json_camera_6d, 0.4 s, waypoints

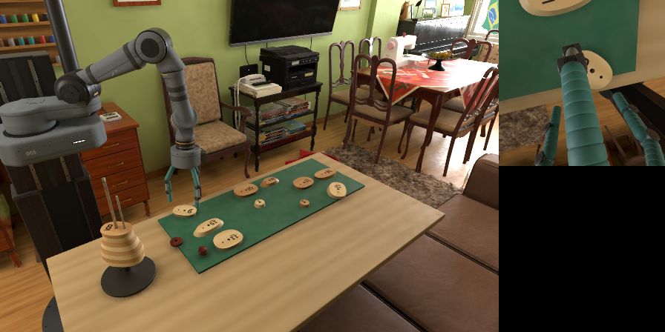R -222 119 1164, -3 92 39, -34 35 -87, 109. Base. Camera 1526, -1 -87 -49
{"arm": {"position": [-0.222, 0.119, 1.164], "rotation": [0.940, 0.160, -0.302, -0.340, 0.354, -0.871], "gripper": 0.109}, "base": [0.000, 0.000, 0.000]}

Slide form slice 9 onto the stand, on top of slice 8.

{"arm": {"position": [-0.219, 0.145, 1.182], "rotation": [0.937, 0.165, -0.308, -0.348, 0.352, -0.869], "gripper": 0.109}, "base": [0.000, 0.000, 0.000]}
